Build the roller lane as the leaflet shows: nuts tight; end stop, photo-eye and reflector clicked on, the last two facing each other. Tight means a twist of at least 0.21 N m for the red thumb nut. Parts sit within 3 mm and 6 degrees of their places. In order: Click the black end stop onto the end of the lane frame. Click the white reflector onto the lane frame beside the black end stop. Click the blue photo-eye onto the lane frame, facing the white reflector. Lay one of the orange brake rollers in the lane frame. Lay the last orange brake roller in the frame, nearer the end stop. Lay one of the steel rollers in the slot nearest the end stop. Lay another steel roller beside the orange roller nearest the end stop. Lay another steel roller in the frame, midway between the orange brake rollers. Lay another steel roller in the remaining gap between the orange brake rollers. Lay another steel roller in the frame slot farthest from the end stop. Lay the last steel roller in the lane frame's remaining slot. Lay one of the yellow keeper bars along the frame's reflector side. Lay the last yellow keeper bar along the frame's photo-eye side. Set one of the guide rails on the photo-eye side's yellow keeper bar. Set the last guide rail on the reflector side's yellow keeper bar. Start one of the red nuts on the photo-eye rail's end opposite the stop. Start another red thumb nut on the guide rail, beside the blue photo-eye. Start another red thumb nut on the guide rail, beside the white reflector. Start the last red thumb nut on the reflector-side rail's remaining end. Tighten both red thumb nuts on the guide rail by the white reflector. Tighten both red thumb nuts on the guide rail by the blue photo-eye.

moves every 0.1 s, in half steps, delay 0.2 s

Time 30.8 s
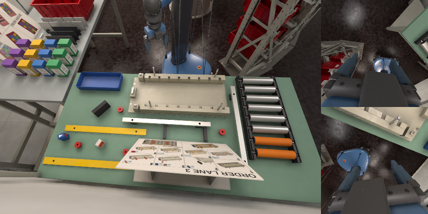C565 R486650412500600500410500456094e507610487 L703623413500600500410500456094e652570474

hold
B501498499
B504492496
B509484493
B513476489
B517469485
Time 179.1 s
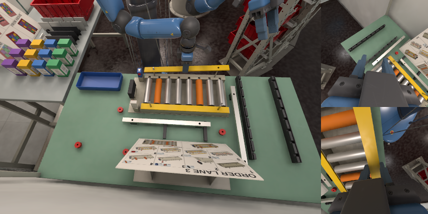C565 R523654377500600500507500600031e450606408 L591597362537576448419500442047e537609439

R500490500
R500494500500500503500
R500496500
hold
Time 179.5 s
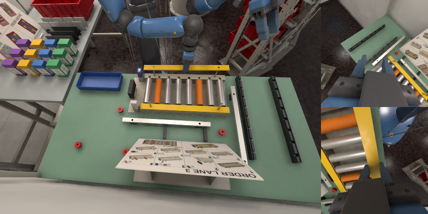C565 R523652377496600500507500600031e452606407 L592597362537577448419500442047e537609438

hold
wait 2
R499502501
R499504501499498501500
R499508501
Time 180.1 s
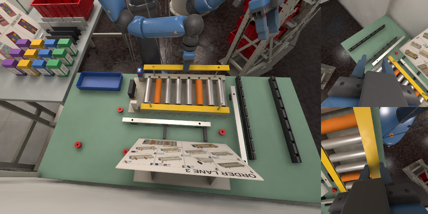C565 R523652377496600500507500600031e452606407 L592597362537577448419500442047e537609438

R499510501
R499512501
R499514501
R499514501
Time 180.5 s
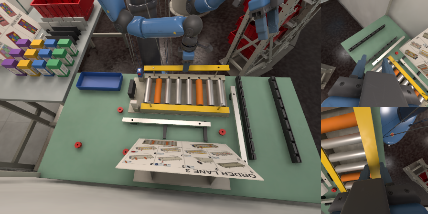C565 R523654377498600499507501600031e451606408 L591597362537576448419500442047e537609439

R499512501
hold
R500500500501500501500
hold
hold
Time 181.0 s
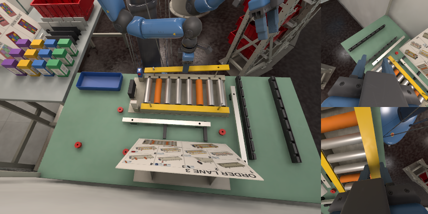C565 R523655377497600499507501600031e451606408 L591597363537576447419500442047e537609439

hold
hold
hold
R500492500501500507500
R499488501501500510500
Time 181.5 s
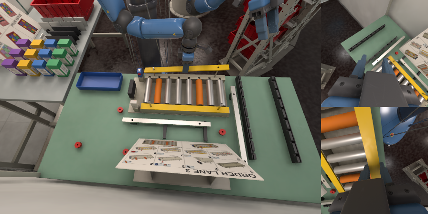C565 R523655377497600500507500600031e451606408 L592597362537576448419500442047e537609438

R499490501501500510500
R499494501
hold
R499498501500500503500
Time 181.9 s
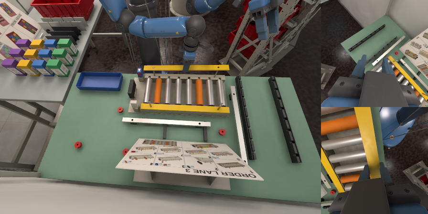C565 R523653377492600500507500600031e454605407 L592597362537577448419500442047e537609438

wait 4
R500500500
hold
R501500499501500504500
R501504499
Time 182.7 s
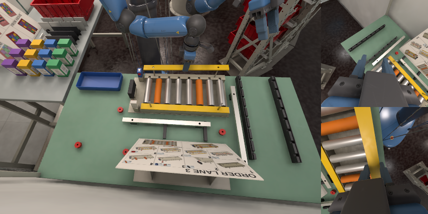C565 R523653378492600500507500600031e454605407 L592597362537577448419500442047e537609438

R500510500
R500514500
R500514500
R501498499500500500500
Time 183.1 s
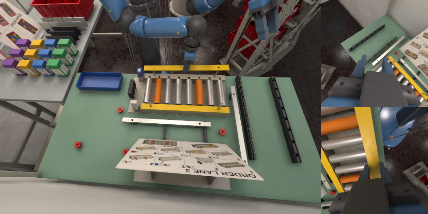C565 R523654377492600500507500600031e455605407 L591597362537576447419500442047e537609439

R500494500500500503500
hold
hold
hold
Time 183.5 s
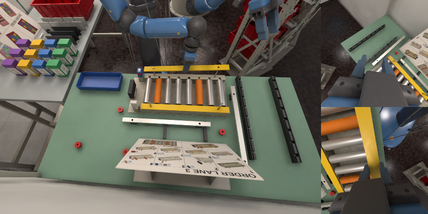C565 R523654377490600500507500600031e455605407 L592598362537577448419500442047e537609438

hold
R500496500500502503500
R500496500501502504500
R500496500
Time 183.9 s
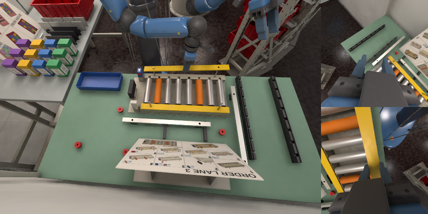C565 R523653377490599500507500600031e456605406 L592597362537576448419500442047e537609438

hold
hold
hold
R500498500499500501500
R500496500500500503500
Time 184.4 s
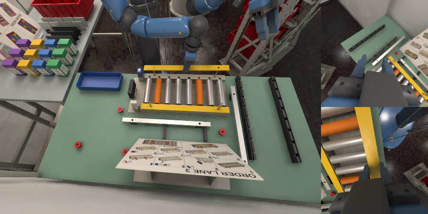C565 R523653377489599501507500600031e456604406 L592597362537577448419500442047e537609438

R499500499
R499506499
R499508501
R499512501
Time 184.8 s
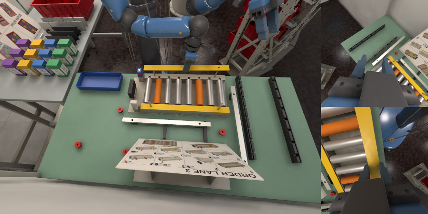C565 R523653377489599501507500600031e456604406 L592597362537576448419500442047e537609439

R499514501
R500496500500500503500
hold
hold
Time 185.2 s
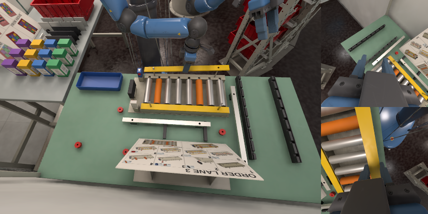C565 R523654377489599501507500600031e456604406 L591597362537576448419500442047e537609439

hold
hold
hold
R499494501500500503500
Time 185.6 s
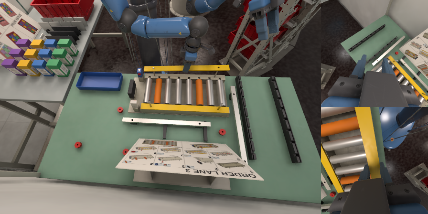C565 R523654377488599500507500600031e456604406 L592597362537577448419500442047e537609438

R500492500501500504500
R500494500
R499496499
hold
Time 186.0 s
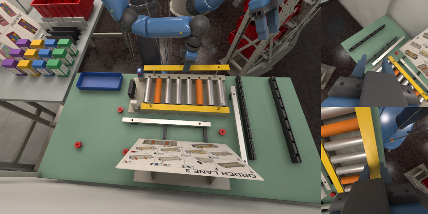C565 R523652377486599501507500600031e457604406 L592597362537577448419500442047e537609438

hold
hold
hold
hold
R501498499
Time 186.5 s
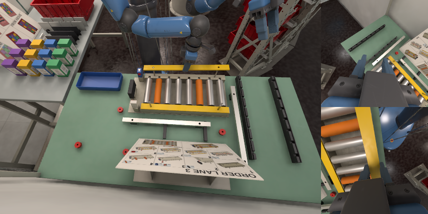C565 R523652377486599501507500600031e457604406 L592597362537577448419500442047e537609439

R503498497499502501500
R501502499
R501506501500500500500
R501510501
R501510499
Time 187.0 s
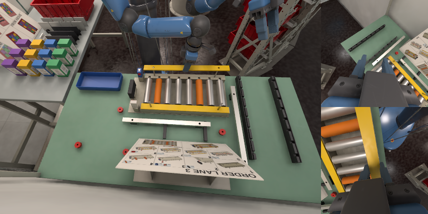C565 R523653377486599501508501600031e458604406 L591597362537577448419500442047e537609439

R501510499
R501508501
R501504501
hold
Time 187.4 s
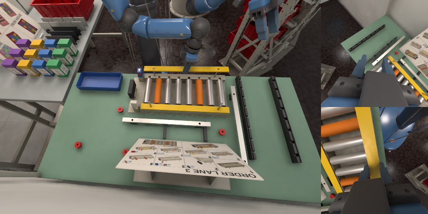C565 R523655377485599501508500600031e458604406 L592597362537577448419500442047e537609439

hold
R501520499
R500540500
R501548501
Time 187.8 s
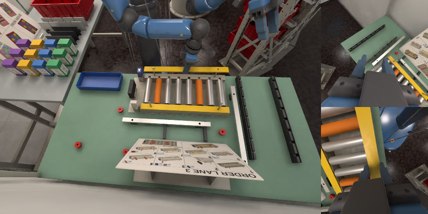C565 R523657377485599501508500600031e458604406 L592597362537576448419500442047e537609438

R501548501
R500544500
R500538500
R500522500
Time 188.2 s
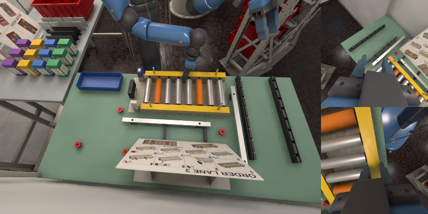C565 R523668377486599501508500600031e457604406 L592597362537577448419500442047e537609439

hold
hold
hold
R500504500500500500515
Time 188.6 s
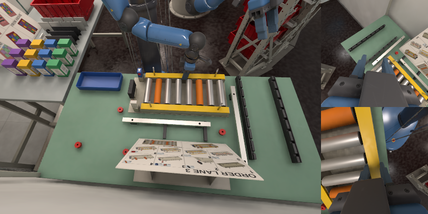C565 R523670377486599501508500600031e458604406 L591597363537576447419500442047e537609439

R500498500500500500508
hold
hold
R500496494
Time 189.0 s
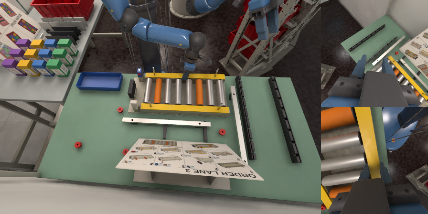C565 R523670378486599502508499600043e457604406 L592597362537577448419500442047e537610439

R499498499
hold
hold
hold
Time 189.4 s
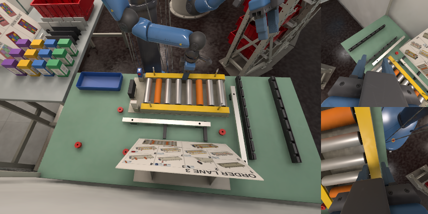C565 R523669377486599501508500600039e457604406 L592597362537577448419500442047e537609438

hold
R499470499500498500500
R493442493501488499497
R474438469506456497500
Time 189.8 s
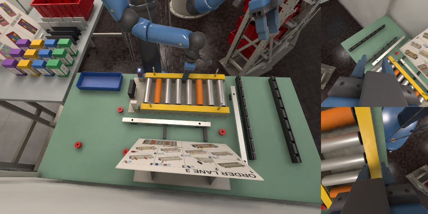C565 R523667377486599501507500600039e457604406 L592597362537577448419500442047e537609438

R454444445511422498500
R444462434511408498500
R444482432510406496500
R446490433510406496500
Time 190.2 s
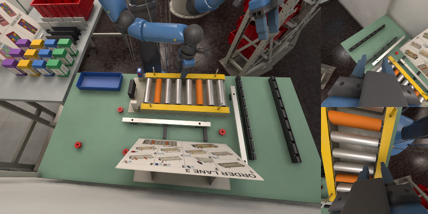C565 R515655366489599501458495591036e452605404 L592597362537577447419500442047e537609439

R446490436509408497500
R447490437507408496500
R448490436507408496500
R447488434507406496500
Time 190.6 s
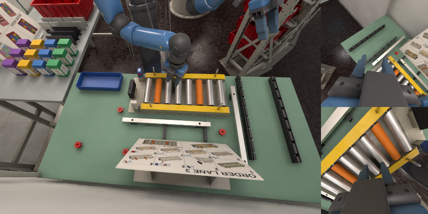C565 R503653352492600501409492540036e447606401 L592597362537577448419500442047e537609439

R447486434504406496500
R447484434504406496500
R447482434503406497500
R447482434503406497500
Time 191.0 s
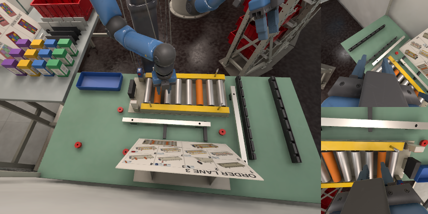C565 R492650337495600501405496470036e444606397 L592597362537577447419500442047e537609439

R446482433503404497500
R446486433502402496500
R446494433502404496500
R455516446500422497500
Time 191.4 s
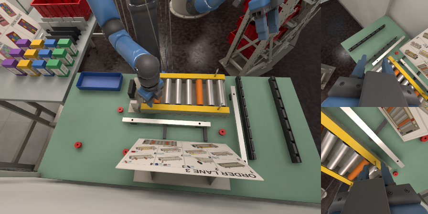C565 R480646321498600501450500413036e442604389 L592597362537577447419500442047e537609439

R470544465499446499500
R485544481499470499500
R497526494
R501512501
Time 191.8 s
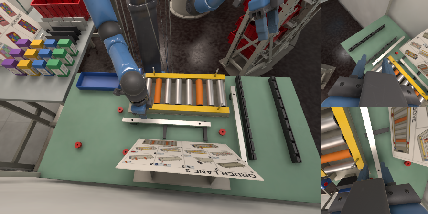C565 R472653312500600501492501400036e441603385 L591597362537577448419500442047e537609439

hold
hold
R500500500
hold
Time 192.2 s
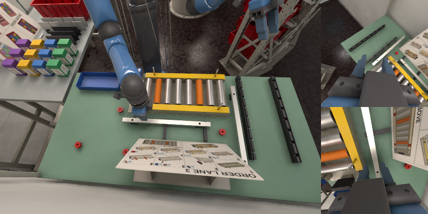C565 R473654312500600500492500400036e441603385 L592597362537577448419500442047e537609439

hold
R520504498
R543512496
R570520493
R588526492
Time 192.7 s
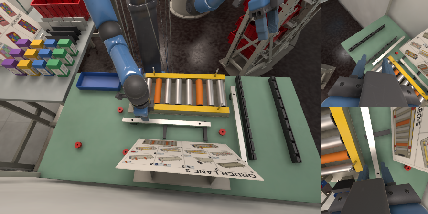C565 R477656312500600500492500400036e443602384 L591597362537576448419500442047e537609439

R581540493
R561552495
R533556497
R510552499
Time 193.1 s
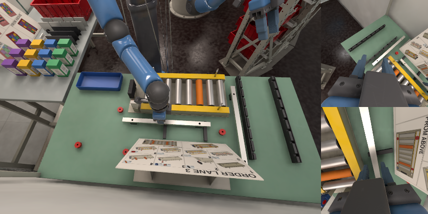C565 R494665310500600501492500400036e452597378 L592598362537577448419500442047e537609438

R500544500
R497536500
R499520499
R500506500
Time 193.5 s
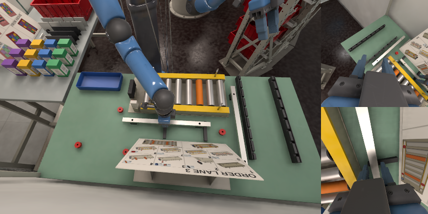C565 R495675310500600500492500400036e454594375 L591597362537576448419500442047e537609438

hold
hold
R499498501500500500475
hold
hold
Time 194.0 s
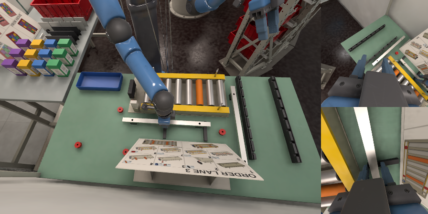C565 R495676310500600500492500400036e454594375 L592597362537577448419500442047e537609439

R500500500
hold
hold
hold
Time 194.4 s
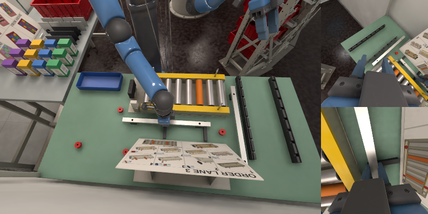C565 R495676310500600500492500400021e454594375 L592597362537577448419500442047e537609439

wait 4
R501502499
hold
hold
hold
R500476500
R500448500
R501414501499500501500
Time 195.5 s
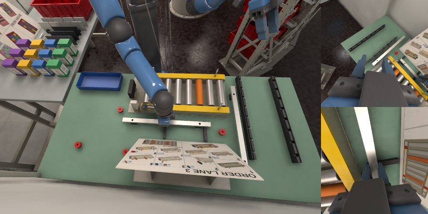C565 R495675310500600500492500400021e454595375 L592597362537576448419500442047e537609439

R502392511496500504500
R511392539490500510500
R522410567482498516500
R531440592477498522500
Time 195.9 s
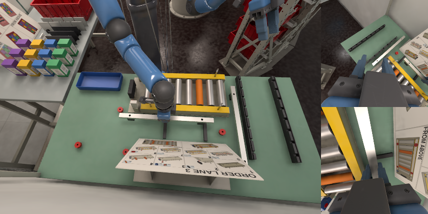C565 R496655312498600497492497400021e452599382 L592597362537577448419500442047e537609438

R539464609474498519500
R546478613477498505500
R550482612483496488500
R554486614494496476500
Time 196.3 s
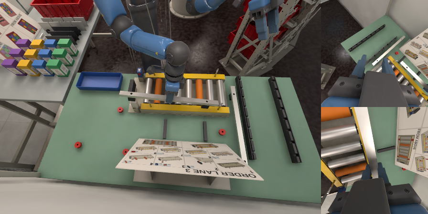C565 R503644333486597479494478403021e451604398 L592597362537577448419500442047e537609438

R558490618504496472500
R559492620522498482500
R555496615535500497500
R545504589535500503500
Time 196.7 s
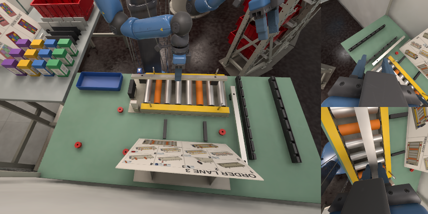C565 R515641359502597477493477403021e447607408 L591597362537576448419500442047e537609438

R532512561527500505500
R516512532514500503500
R504508510
R497504500501500499500
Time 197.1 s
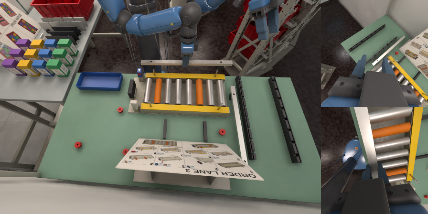C565 R523642376499600499492499400021e452606407 L592598362537577448419500442047e537609438

R497502500
hold
hold
R503500500
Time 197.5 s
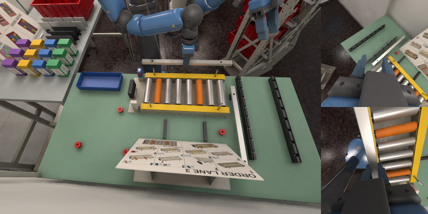C565 R523643377500600500492500400021e452606407 L591597362537576448419500442047e537609439

hold
hold
hold
hold
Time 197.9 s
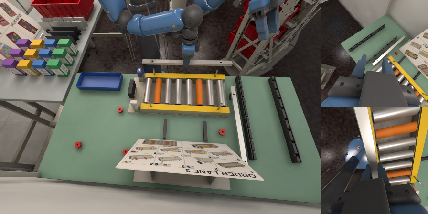C565 R523644377500600500492500400021e452606407 L592597362537577448419500442047e537609439

hold
R500500500
R499504501
R499508501
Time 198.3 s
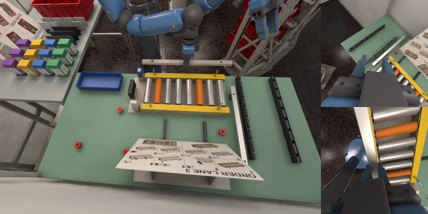C565 R523644377500600500492500400021e452606407 L592597362537577448419500442047e537609439

R500508500
R500508500
R499508501
R499508501
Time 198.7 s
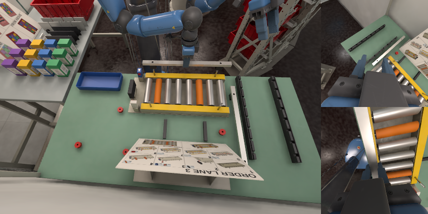C565 R523646377500600500492500400021e451606407 L592597362537577448419500442047e537609439

R500508500
R500506500
hold
hold
